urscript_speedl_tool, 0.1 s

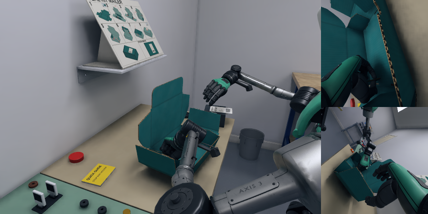R 231 351 953, -61 76 -23, -28 -48 -83, 60, tips 15 10 125, 21 84 126, 4 85 125, -12 85 122, -28 87 109. L 23 504 691, -51 86 -6, -9 -12 -99, 0, tips 11 -35 108, 20 -48 107, 6 -45 62, -10 -43 54, -22 -42 51. Base. Camera 521, 0 37 93, 100 -1 0

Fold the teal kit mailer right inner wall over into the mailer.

speedl(in_tool([0.059, -0.088, 0.069, -0.34, -0.01, 0.02]), a=5) # right
rq_move(95) # right
set_thumb([0.000, 0.000, 0.000]) # right
set_index([0.000, 0.000, 0.000]) # right
set_middle([0.000, 0.000, 0.000]) # right
set_ring([0.000, 0.000, 0.000]) # right
set_little([0.000, 0.000, 0.000]) # right
speedl(in_tool([0.000, 0.000, 0.000, 0.00, 0.00, 0.00]), a=5) # left
rq_move(254) # left
set_thumb([0.000, 0.000, 0.000]) # left
set_index([0.000, 0.000, 0.000]) # left
set_middle([0.000, 0.000, 0.000]) # left
set_ring([0.000, 0.000, 0.000]) # left
set_little([0.000, 0.000, 0.000]) # left
set_base([0.000, 0.000, 0.00])
